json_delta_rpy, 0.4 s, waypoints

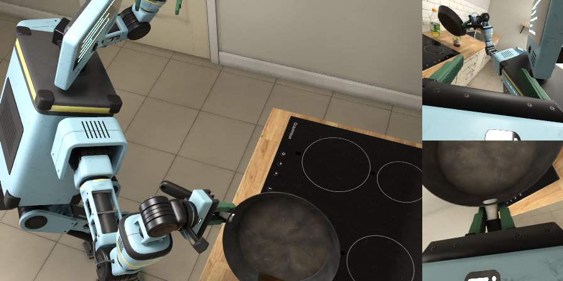R 331 -651 269, 81 6 -59, -57 -20 -80, 25. L 417 42 366, -47 -88 -7, -88 46 12, 110. Camera 69 -1307 1438, 21 59 -78, 91 -40 -5

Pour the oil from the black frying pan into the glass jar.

{"right": {"position": {"x": -2.7, "y": -1.7, "z": 5.9}, "rotation": {"roll": -0.2, "pitch": -2.2, "yaw": 0.0}, "grip": 0.00}, "left": {"position": {"x": -0.5, "y": 0.7, "z": 0.2}}}
